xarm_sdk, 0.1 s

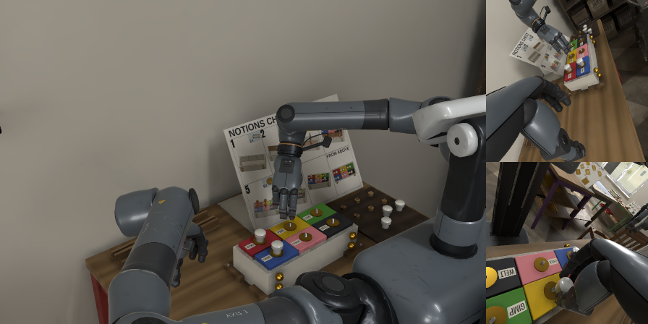R 562 -91 138, -1 0 -100, -68 73 1, 20, tips 16 26 123, 25 62 125, 6 63 125, -14 43 57. L 439 260 209, 1 0 -100, -52 85 0, 66, tips 17 -6 124, 27 -88 125, 6 -88 125, -13 -40 67. Base. Camera -333 623 936, 73 -47 -50, -54 -84 0
right.set_servo_cartesian([562.3, -91.4, 137.6, 179.6, -0.2, -136.8])
right.set_gripper_position(180)
right.move_thumb(16.0, 25.8, 123.4)
right.move_index(24.9, 62.2, 124.7)
right.move_middle(5.6, 63.1, 124.6)
right.move_ring(-13.6, 43.1, 56.8)
left.set_servo_cartesian([438.6, 260.5, 208.5, -179.8, 0.3, -148.5])
left.set_gripper_position(580)
left.move_thumb(16.6, -5.7, 123.8)
left.move_index(27.3, -87.8, 125.0)
left.move_middle(5.6, -87.6, 124.5)
left.move_ring(-13.1, -40.3, 66.5)
base.move(0.0, 0.0, 0.0)

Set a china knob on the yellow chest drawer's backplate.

right.set_servo_cartesian([561.5, -93.0, 132.7, 179.7, 0.0, -137.1])
right.set_gripper_position(52)
right.move_thumb(17.2, 34.6, 121.5)
right.move_index(24.9, 56.4, 123.0)
right.move_middle(5.6, 60.4, 123.7)
right.move_ring(-13.4, 42.5, 57.4)
left.set_servo_cartesian([438.1, 259.7, 209.1, -179.8, 0.3, -148.5])
left.set_gripper_position(583)
left.move_thumb(16.8, -5.7, 123.8)
left.move_index(27.8, -88.4, 125.0)
left.move_ring(-13.2, -40.3, 66.6)
